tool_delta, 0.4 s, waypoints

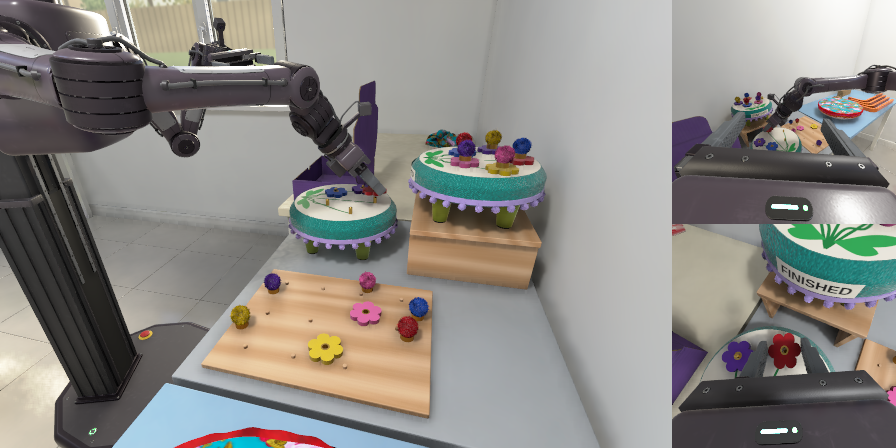R 80 259 721, 63 76 18, 27 0 -96, 47. L -216 12 935, 64 7 -76, -77 12 -63, 110. Base. Camera 414, -1 44 90, 100 2 0

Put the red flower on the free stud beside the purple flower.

R499502501500500500498 L500500500500500500500 B501500500
